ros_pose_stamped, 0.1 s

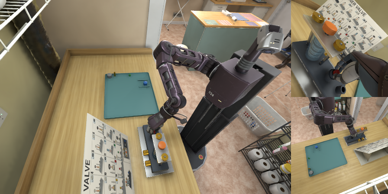R 532 -24 96, 0 0 -100, 100 -6 0, 10, tips 13 27 105, 20 49 105, 5 50 106, -8 36 48, -18 35 44. Base. Camera 784 187 723, -41 -51 -76, -84 54 9
pose: {position: {x: 0.5321, y: -0.0243, z: 0.0963}, orientation: {x: 0.730, y: 0.684, z: 0.001, w: 0.002}}
gripper: {position: 0.0095}
thumb: {thumb_x: 0.0127, thumb_y: 0.0273, thumb_z: 0.1045}
index: {index_x: 0.0196, index_y: 0.0491, index_z: 0.1051}
middle: {middle_x: 0.0052, middle_y: 0.0497, middle_z: 0.1056}
ring: {ring_x: -0.0083, ring_y: 0.0359, ring_z: 0.0484}
little: {little_x: -0.0178, little_y: 0.0350, little_z: 0.0439}
base: {forward: 0.0000, left: 0.0000, turn_left: 0.000}

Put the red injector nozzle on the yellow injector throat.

pose: {position: {x: 0.5321, y: -0.0244, z: 0.0943}, orientation: {x: 0.730, y: 0.684, z: 0.001, w: 0.002}}
gripper: {position: 0.0000}
thumb: {thumb_x: 0.0127, thumb_y: 0.0345, thumb_z: 0.1025}
index: {index_x: 0.0198, index_y: 0.0465, index_z: 0.1051}
middle: {middle_x: 0.0048, middle_y: 0.0440, middle_z: 0.1030}
ring: {ring_x: -0.0084, ring_y: 0.0360, ring_z: 0.0477}
little: {little_x: -0.0175, little_y: 0.0350, little_z: 0.0441}
base: {forward: 0.0000, left: 0.0001, turn_left: 0.000}
